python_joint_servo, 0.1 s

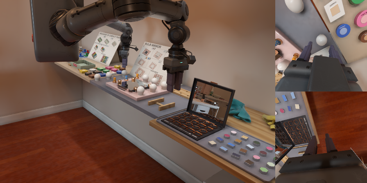R joints 129 62 -126 113 -82 16 28, 430 -370 242, 0 0 -100, -95 -32 0, 30. L joints 100 57 -130 54 -66 23 -114, 502 622 92, 0 0 -100, 41 91 -1, 59. Torso joints 490. Base. Camera -5 -1192 543, 31 89 -33, 95 -31 5
right.servo_j([2.253, 1.077, -2.203, 1.977, -1.439, 0.272, 0.493])
right.gripper.move(0.030)
left.servo_j([1.737, 0.994, -2.274, 0.935, -1.158, 0.404, -1.998])
left.gripper.move(0.059)
torso.move(0.490)
base.move(0.000, 0.000, 0.000)

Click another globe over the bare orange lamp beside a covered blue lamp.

right.servo_j([2.247, 1.077, -2.204, 1.977, -1.433, 0.268, 0.495])
left.servo_j([1.656, 0.993, -2.189, 0.890, -1.161, 0.374, -2.043])
torso.move(0.492)
